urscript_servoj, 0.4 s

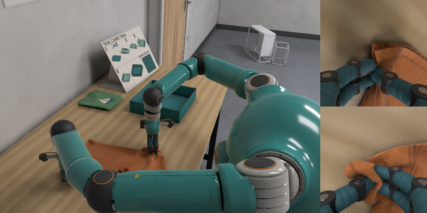R joints 94 67 -75 116 85 -81 -42, 447 -184 816, -1 -1 -100, -37 93 -1, 0, tips 0 -5 141, 12 8 144, -12 8 145. L joints 99 40 -69 64 -94 70 -19, 662 68 828, 17 -24 -96, 42 -86 29, 0, tips 0 5 141, 12 -5 144, -12 -6 144. Torso joints 408. Base. Camera 157 741 1548, 24 -84 -48, -96 -29 3
servoj([1.6475, 1.1749, -1.3150, 2.0233, 1.4918, -1.4190, -0.7245]) # right
rq_move(255) # right
set_thumb([0.000, -0.005, 0.141]) # right
set_index([0.012, 0.008, 0.144]) # right
set_middle([-0.012, 0.008, 0.145]) # right
servoj([1.7320, 0.6954, -1.2009, 1.1143, -1.6417, 1.2292, -0.3400]) # left
rq_move(255) # left
set_thumb([0.000, 0.005, 0.141]) # left
set_index([0.012, -0.005, 0.144]) # left
set_middle([-0.012, -0.006, 0.144]) # left
set_torso([0.408])
set_base([0.000, 0.000, 0.0000])

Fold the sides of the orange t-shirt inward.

servoj([1.6450, 1.1739, -1.3169, 2.0222, 1.4890, -1.4162, -0.7243]) # right
set_thumb([0.000, 0.015, 0.128]) # right
set_index([0.012, -0.010, 0.135]) # right
set_middle([-0.012, -0.011, 0.134]) # right
servoj([1.8133, 0.6568, -1.2589, 1.1214, -1.7062, 1.2998, -0.3744]) # left
set_thumb([0.000, -0.016, 0.128]) # left
set_index([0.012, 0.013, 0.134]) # left
set_middle([-0.012, 0.013, 0.135]) # left
